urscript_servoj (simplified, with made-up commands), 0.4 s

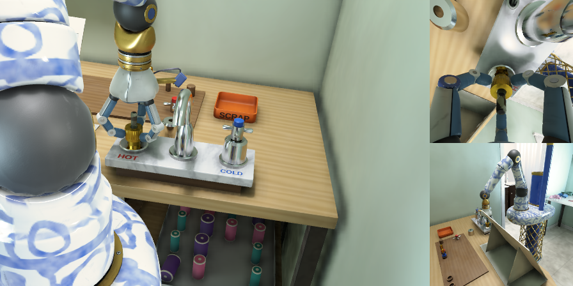R joints -31 31 -36 122 31 36 155, 444 9 921, 0 1 -100, -100 3 0, 36, tips 0 -26 133, 23 13 133, -22 13 133. Torso joints 582. Base. Camera -282 -191 1372, 85 4 -52, 11 -99 10
servoj([-0.5427, 0.5416, -0.6203, 2.1242, 0.5448, 0.6337, 2.7069])
rq_move(191)
set_thumb([0.000, -0.026, 0.133])
set_index([0.023, 0.013, 0.133])
set_middle([-0.022, 0.013, 0.133])
set_torso([0.582])
set_base([0.000, 0.000, 0.0000])

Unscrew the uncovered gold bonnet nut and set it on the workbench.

servoj([-0.5456, 0.5433, -0.6226, 2.1221, 0.5447, 0.6364, 2.7161])
rq_move(228)
set_thumb([0.000, -0.019, 0.130])
set_index([0.012, 0.007, 0.127])
set_middle([-0.012, 0.007, 0.128])
